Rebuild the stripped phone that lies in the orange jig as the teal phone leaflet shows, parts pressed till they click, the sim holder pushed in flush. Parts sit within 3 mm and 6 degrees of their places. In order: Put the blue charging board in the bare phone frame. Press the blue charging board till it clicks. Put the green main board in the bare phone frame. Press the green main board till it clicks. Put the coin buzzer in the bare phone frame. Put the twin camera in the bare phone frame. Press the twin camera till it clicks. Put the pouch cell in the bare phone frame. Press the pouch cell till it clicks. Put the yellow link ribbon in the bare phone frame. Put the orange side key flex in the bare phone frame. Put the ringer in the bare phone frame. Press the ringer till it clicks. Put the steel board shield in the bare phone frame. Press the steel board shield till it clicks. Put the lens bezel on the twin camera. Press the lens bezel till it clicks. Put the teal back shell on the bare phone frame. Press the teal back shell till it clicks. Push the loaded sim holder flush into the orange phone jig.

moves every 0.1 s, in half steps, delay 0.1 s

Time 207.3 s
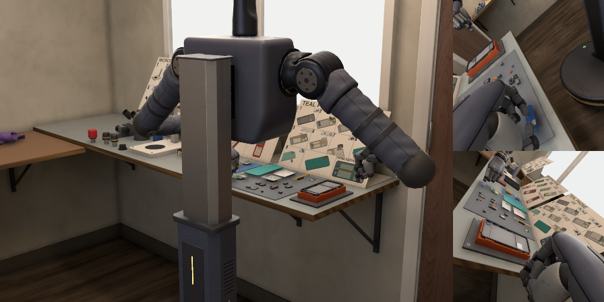C514 R610636687487594530462467586000t521544580i518547624m506543574r490540566l478539560e617594575 L502655761501600498431502573004t518466606i518439608m506457574r490460566l479461559e434596727

hold
L500498500500476500500i500501500
L500494500500450500500
L498496499500428500500
L498498499501414498500t500499500
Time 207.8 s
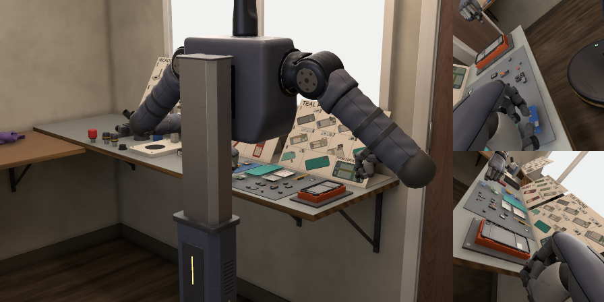C514 R610636688487594530462467586000t521544580i518547624m506543574r490540566l478539560e617594575 L502654761501600498419502559003t518466606i518440608m506457574r490460566l479461559e431596724

L498500499501406498500e463518411
L497498500501404498500
L497500500501404498500e494534399
L500500500502406501500
L500504500502420501500e537550408
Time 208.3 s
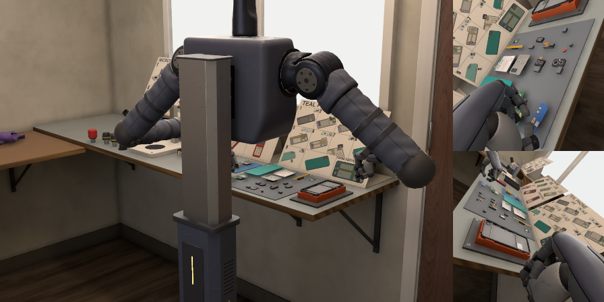C514 R610636687487594530462467586000t521544580i518547624m506543574r490540566l478539560e617594575 L501653762503600500402502478003t518466606i518440608m506457574r490460566l479461559e423601701

L500506500503440500500
L500506500502466501500
hold
hold
L500500500500500500500
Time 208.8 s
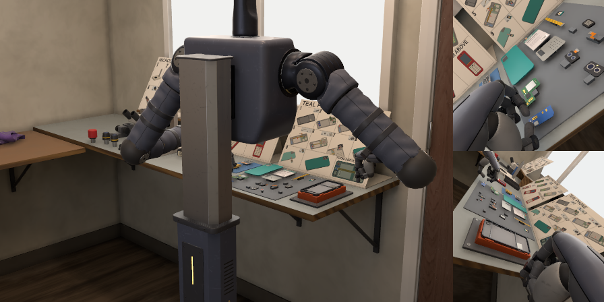C514 R610636687487594530462467586000t521544580i518547624m506543574r490540566l478539560e617594575 L501654762502600502422502437003t518466606i518440608m506457574r490460566l479461559e431609685

L500502500
L503514500
L503526500
L502524501
L500516500
